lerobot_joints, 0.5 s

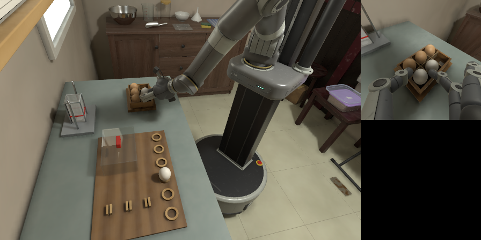R joints -22 50 -37 134 72 -33 109, 455 -311 80, 19 -80 -57, -97 -24 2, 38, tips 0 -31 176, 30 114 166, 0 29 178, -30 110 168. Torso joints 793. Base. Camera 940 376 676, -54 -50 -67, -73 68 7
{"j1.pos": -21.8, "j2.pos": 49.7, "j3.pos": -37.3, "j4.pos": 134.4, "j5.pos": 72.3, "j6.pos": -33.0, "j7.pos": 108.8, "grip.pos": 25, "thumb_x.pos": 0.0, "thumb_y.pos": -31.5, "thumb_z.pos": 175.7, "index_x.pos": 30.3, "index_y.pos": 113.5, "index_z.pos": 166.4, "middle_x.pos": 0.0, "middle_y.pos": 29.3, "middle_z.pos": 178.3, "ring_x.pos": -30.3, "ring_y.pos": 110.4, "ring_z.pos": 168.0, "t1.pos": 793.3, "forward.pos": 0.0, "left.pos": 0.0, "turn_left.pos": 0.0}

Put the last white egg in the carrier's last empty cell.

{"j1.pos": -32.1, "j2.pos": 44.0, "j3.pos": -40.8, "j4.pos": 132.9, "j5.pos": 81.8, "j6.pos": -30.2, "j7.pos": 93.6, "grip.pos": 26, "thumb_x.pos": 0.0, "thumb_y.pos": -31.6, "thumb_z.pos": 175.7, "index_x.pos": 30.3, "index_y.pos": 124.4, "index_z.pos": 157.5, "middle_x.pos": 0.0, "middle_y.pos": 29.9, "middle_z.pos": 178.3, "ring_x.pos": -30.3, "ring_y.pos": 124.2, "ring_z.pos": 157.3, "t1.pos": 793.3, "forward.pos": 0.0, "left.pos": 0.0, "turn_left.pos": 0.0}
